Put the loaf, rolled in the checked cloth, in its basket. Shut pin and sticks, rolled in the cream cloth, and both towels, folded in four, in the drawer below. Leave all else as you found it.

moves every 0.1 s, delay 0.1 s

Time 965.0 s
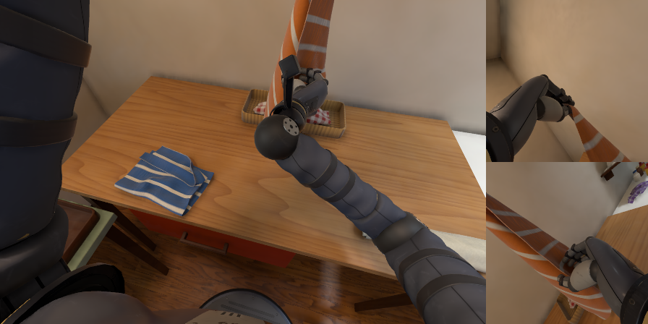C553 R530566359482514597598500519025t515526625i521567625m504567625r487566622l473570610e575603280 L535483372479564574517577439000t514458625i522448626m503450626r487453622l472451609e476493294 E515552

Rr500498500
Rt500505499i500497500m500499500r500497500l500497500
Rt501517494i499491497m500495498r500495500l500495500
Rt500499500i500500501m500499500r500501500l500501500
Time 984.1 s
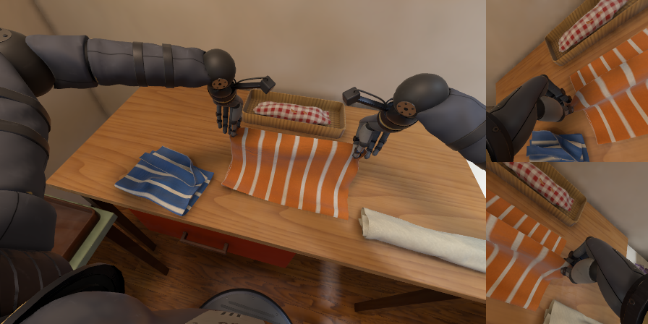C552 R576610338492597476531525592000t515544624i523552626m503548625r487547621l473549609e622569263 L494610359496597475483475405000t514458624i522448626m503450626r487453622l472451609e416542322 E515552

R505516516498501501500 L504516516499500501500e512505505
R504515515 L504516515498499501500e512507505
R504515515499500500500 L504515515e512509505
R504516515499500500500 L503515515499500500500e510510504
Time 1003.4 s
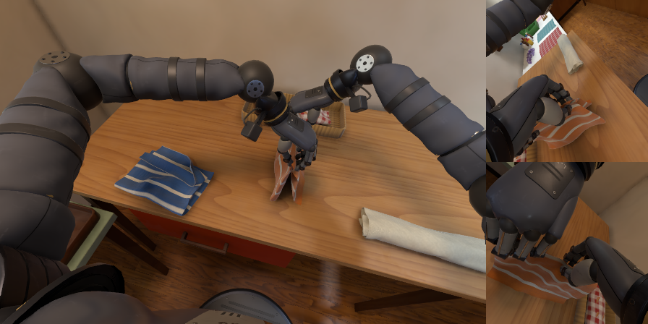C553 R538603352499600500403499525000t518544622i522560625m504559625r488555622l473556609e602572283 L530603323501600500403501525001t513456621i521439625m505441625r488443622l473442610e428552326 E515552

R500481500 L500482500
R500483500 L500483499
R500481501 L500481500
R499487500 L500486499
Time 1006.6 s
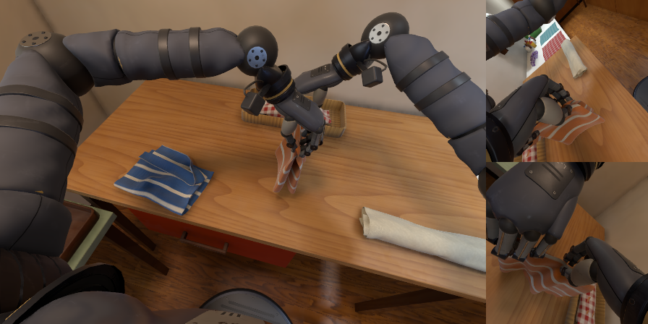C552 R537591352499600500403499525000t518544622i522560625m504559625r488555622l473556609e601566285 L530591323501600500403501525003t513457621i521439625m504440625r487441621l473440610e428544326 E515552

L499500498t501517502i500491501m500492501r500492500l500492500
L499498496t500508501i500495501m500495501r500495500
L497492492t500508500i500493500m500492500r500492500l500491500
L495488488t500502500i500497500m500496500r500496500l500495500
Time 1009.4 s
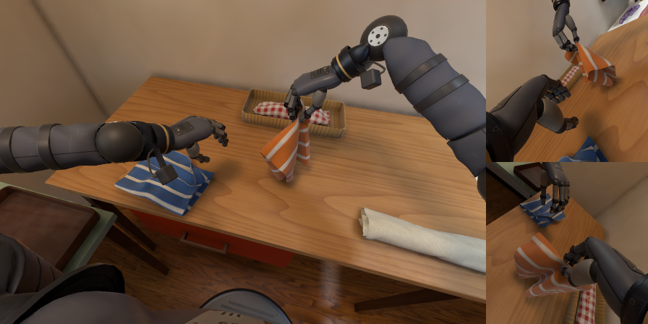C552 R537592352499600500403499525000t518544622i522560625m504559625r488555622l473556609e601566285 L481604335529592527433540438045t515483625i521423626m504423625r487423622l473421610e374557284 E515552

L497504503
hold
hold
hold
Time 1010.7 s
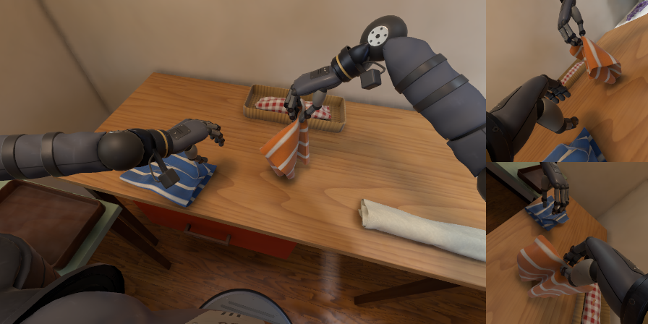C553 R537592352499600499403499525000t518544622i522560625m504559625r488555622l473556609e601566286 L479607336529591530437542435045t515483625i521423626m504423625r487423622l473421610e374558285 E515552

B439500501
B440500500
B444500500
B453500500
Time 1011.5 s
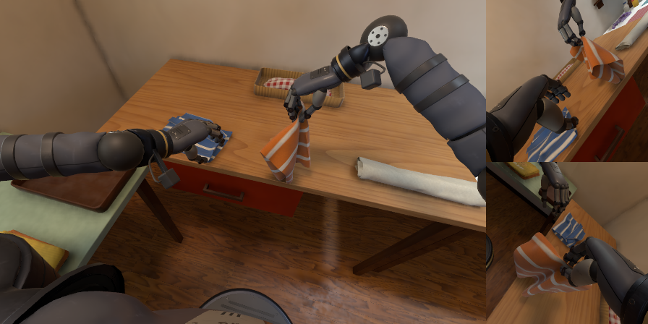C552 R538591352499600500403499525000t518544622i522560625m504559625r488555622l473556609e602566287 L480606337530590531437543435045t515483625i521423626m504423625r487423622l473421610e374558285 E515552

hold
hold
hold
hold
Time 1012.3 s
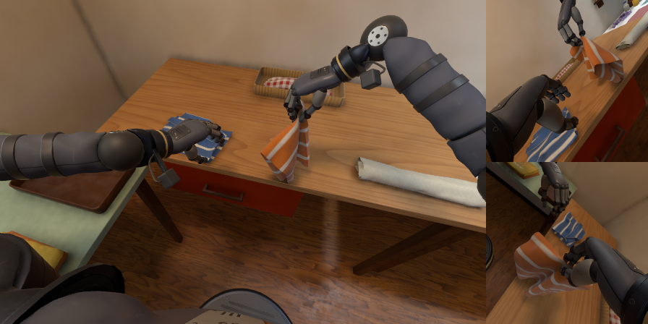C553 R537592352499600500403499525000t518544622i522560625m504559625r488555622l473556609e601566284 L479606336529591530437542435045t515483625i521423626m504423625r487423622l473421610e373558283 E515552

hold
hold
hold
hold
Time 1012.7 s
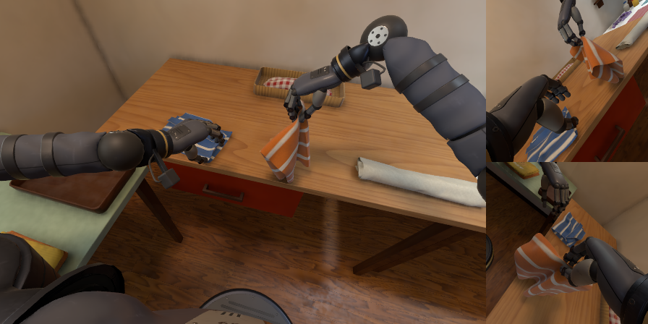C552 R537592352499600500403499525000t518544622i522560625m504559625r488555622l473556609e601566285 L479606336529591530437542435045t515483625i521423626m504423625r487423622l473421610e373558283 E515552

hold
hold
hold
hold
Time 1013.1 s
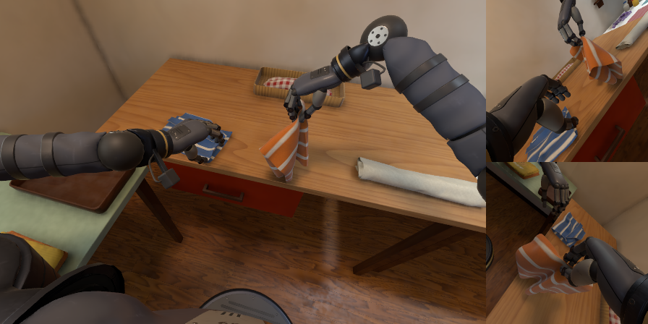C552 R537592352499600500403499525000t518544622i522560625m504559625r488555622l473556609e601566285 L479606336529591530437542435045t515483625i521423626m504423625r487423622l473421610e373558284 E515552

hold
hold
hold
hold
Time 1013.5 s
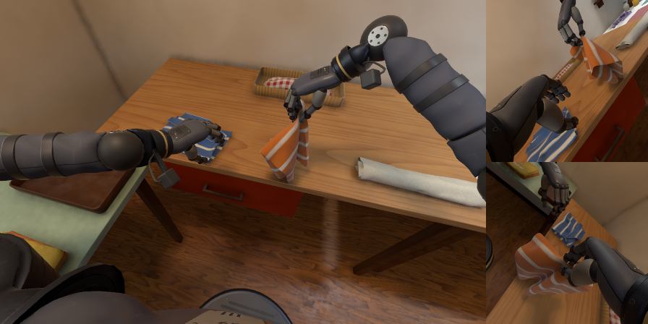C552 R537592352499600500403499525000t518544622i522560625m504559625r488555622l473556609e601566285 L479606336529591530437542435045t515483625i521423626m504423625r487423622l473421610e373558283 E515552

hold
hold
hold
hold
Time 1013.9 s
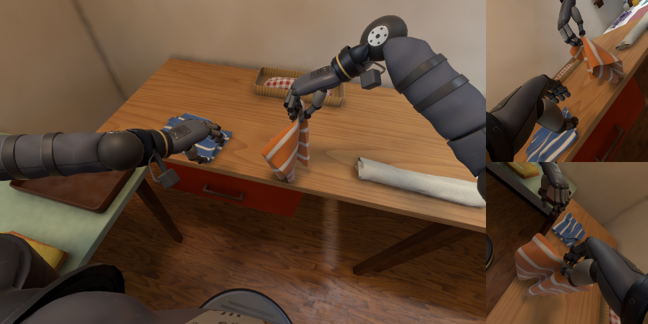C552 R537592352499600500403499525000t518544622i522560625m504559625r488555622l473556609e601566285 L479606336529591530437542435045t515483625i521423626m504423625r487423622l473421610e373558283 E515552

hold
hold
hold
hold
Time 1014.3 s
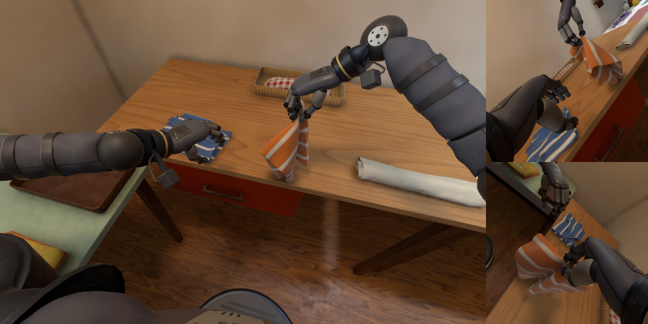C552 R537592352499600500403499525000t518544622i522560625m504559625r488555622l473556609e601566285 L479606336529591530437542435045t515483625i521423626m504423625r487423622l473421610e373558283 E515552

hold
hold
hold
hold
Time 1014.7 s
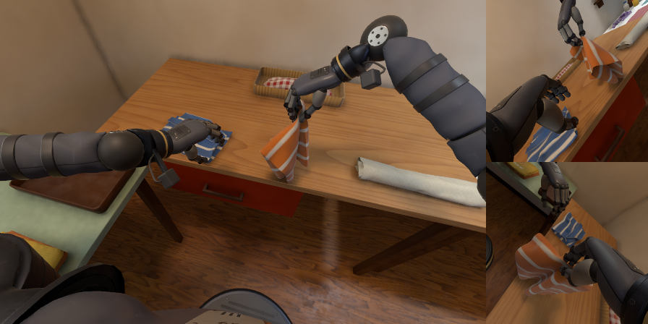C552 R537592352499600500403499525000t518544622i522560625m504559625r488555622l473556609e601566285 L479606336529591530437542435045t515483625i521423626m504423625r487423622l473421610e373558283 E515552

hold
hold
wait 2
L500501500t500499500i500501500m500501500r500501500l500501500
L500506498502499499500
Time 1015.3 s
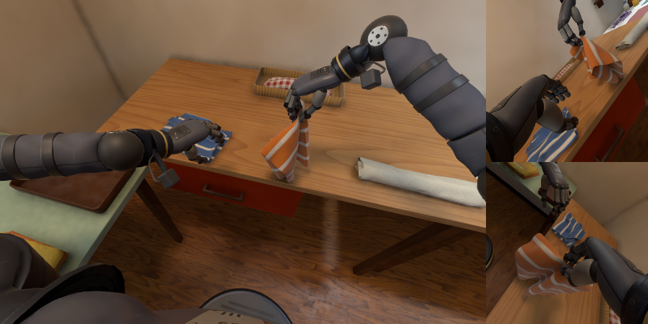C552 R537592352499600500403499525000t518544622i522560625m504559625r488555622l473556609e601566285 L479606336529591530437542435045t515483625i521423626m504423625r487423622l473421610e373558283 E515552

L499513496504497498500t500497500i500503500m500503500r500503500l500502500
L499521494506495497500t500492499i500504500l500502500
L499528492507494496500t500497500m500503500r500503500
L499533491509493495500t501492499i500505499m500503499l500502500
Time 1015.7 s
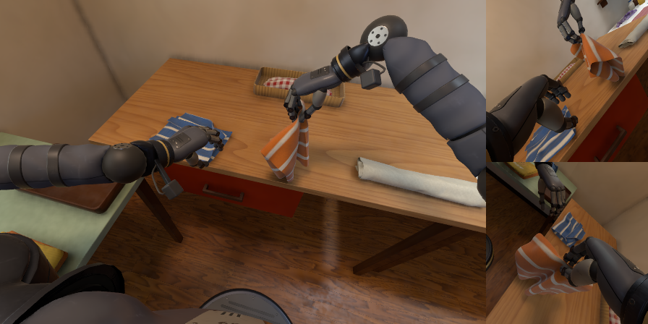C552 R537592352499600500403499525000t518544622i522560625m504559625r488555622l473556609e601566285 L479611335530588536440547435039t515480624i521426626m504426625r487425622l472423610e374561283 E515552

L499534491510493495500t500501500i500501500m500501500
L500535490509493495500t500502500i500499500
L500535490509493495500
L500535492509493495500e514531507
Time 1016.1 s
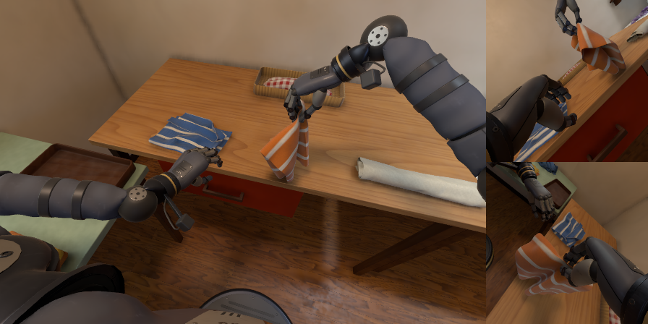C552 R537592352499600500403499525000t518544622i522560625m504559625r488555622l473556609e601566285 L479626332532581550451559436034t515477624i521429625m504427625r487427622l472425610e376571285 E515552

L500535493509494495500e516532506
L500536494509494495500e517534504
L500537494509493496500e519536501
L501536495509493496500e521536500
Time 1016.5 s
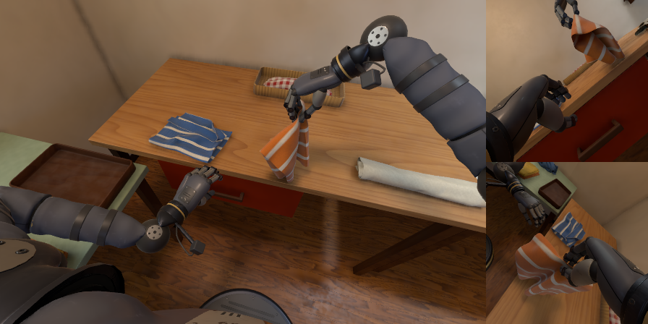C552 R537592352499600500403499525000t518544622i522560625m504559625r488555622l473556609e601566285 L479640329533571563462571440036t515478624i521428625m504427625r487427622l472425610e383585287 E515552

L501536495508493495500e523536498
L501537496508493495500e525536496
L501537496509493496500e527535494
L502537498509493496500
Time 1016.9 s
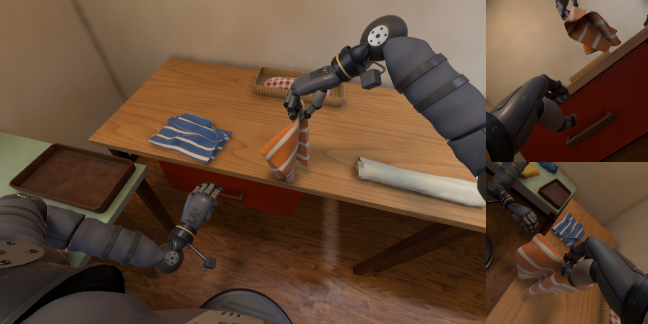C552 R537592352499600500403499525000t518544622i522560625m504559625r488555622l473556609e601566285 L479656328530560574473580446036t515478624i521428625m504427625r487427622l472425610e392600286 E515552

L502536500508493495500
L503534504508493495500
L503531507508494496500
L503524508506495497500
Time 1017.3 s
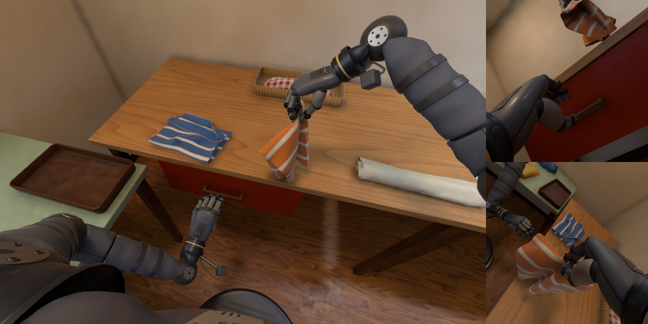C552 R537592352499600500403499525000t518544622i522560625m504559625r488555622l473556609e601566285 L480670328526547584485588455036t515478624i521428625m504427625r487427622l472425610e405615282 E515552

L502516506504496498500
L501508503
hold
hold
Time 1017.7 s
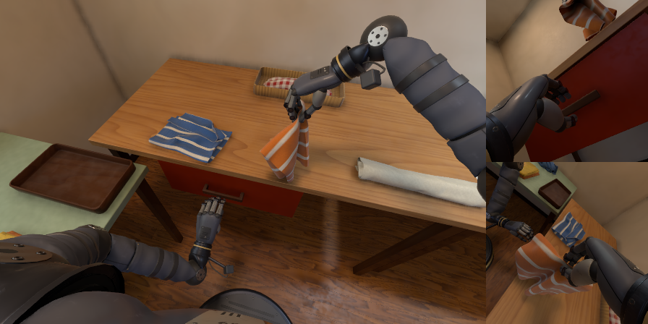C553 R537592352499600500403499525000t518544622i522560625m504559625r488555622l473556609e601566285 L480678331523540589490592461036t515478624i521428625m504427625r487427622l472425610e414621279 E515552

hold
L500501503
L501501505
L502502508
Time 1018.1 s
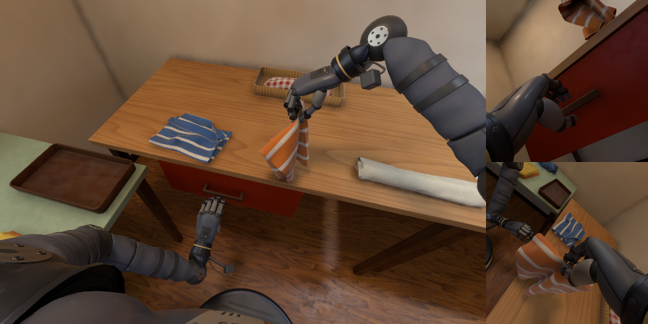C552 R537592352499600500403499525000t518544622i522560625m504559625r488555622l473556609e601566285 L480678332523540588490591461036t515478624i521428625m504427625r487427622l472425610e414621280 E515552

L502503510
L503503512
L503502513499499501500r500501500l500501500
L503501513t500495500i500503500m500502500
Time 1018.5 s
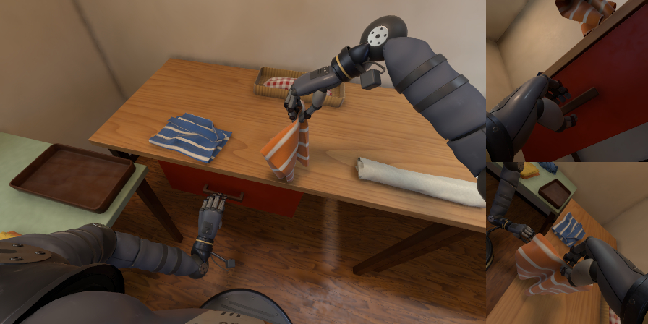C552 R537592352499600500403499525000t518544622i522560625m504559625r488555622l473556609e601566285 L482679336523541588490591461036t515478624i521428625m504427625r487427622l472425610e416622281 E515552

L503500513500500500500t500499500i500502500r500501500
L503500513t500493499i500504499m500503499r500501500l500501500e506499508
L503500512t500501500i500501500m500501500l500502500
L503500509i500499500
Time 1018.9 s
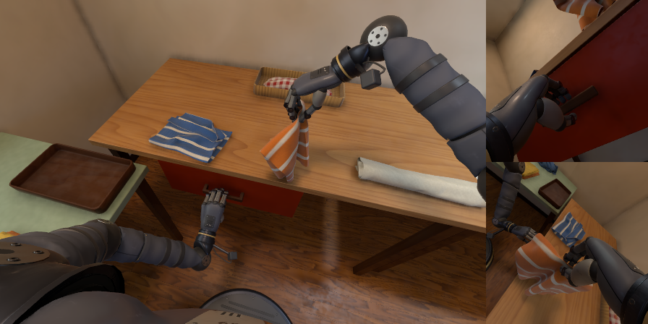C552 R537592352499600500403499525000t518544622i522560625m504559625r488555622l473556609e601566285 L483679342523541588490591460029t515474624i521431625m504430625r488429621l472426610e418621283 E515552

L501500505
L500500502i500499500
L500500501
hold
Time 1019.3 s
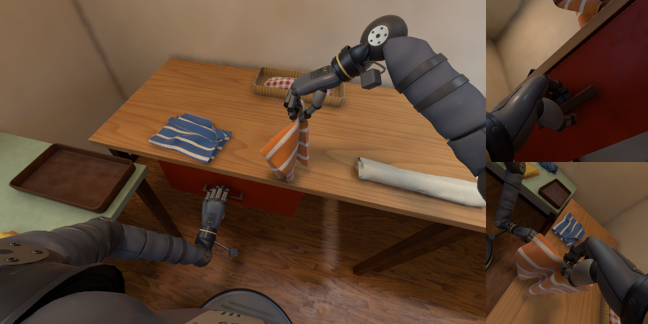C552 R537592352499600500403499525000t518544622i522560625m504559625r488555622l473556609e601566285 L483679344523541588490591460032t515476624i521429625m504430625r488429621l472427610e420621284 E515552

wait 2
Lt500496500i500504500m500505500r500505500l500504500
hold
Lt500496500i500504500m500505500r500505500l500505499
Lt500499500i500501500m500501500
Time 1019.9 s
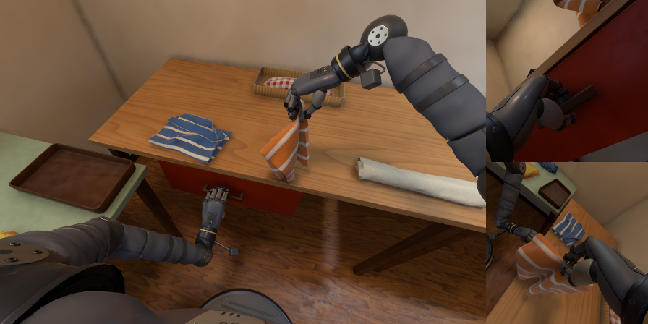C552 R537592352499600500403499525000t518544622i522560625m504559625r488555622l473556609e601566285 L483679344523541588490591460026t515474624i521432625m504433625r488433622l472430610e420621284 E515552

Lt501487497i500507499m500504499
Lt500499500i500501500m500501500
Lt501488497i500506499m500504499r500505500l500505500
Lt499502501i500498501m500499501r500502500l500502501
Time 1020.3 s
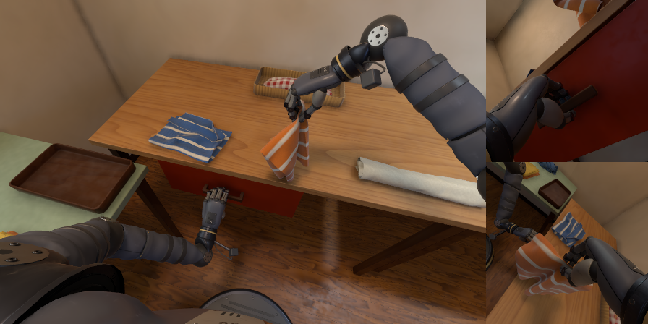C553 R537592352499600500403499525000t518544622i522560625m504559625r488555622l473556609e601566285 L483680344523541588489591460017t516469624i521437625m504437625r488435621l472433609e420621284 E515552

Lt499503501i500503501m500504501r500505500l500504500
Li500503501m500504501r500505500l501505500
Li500506500m500506500
Lt500501500i500507500m500507500r500501500l500505500
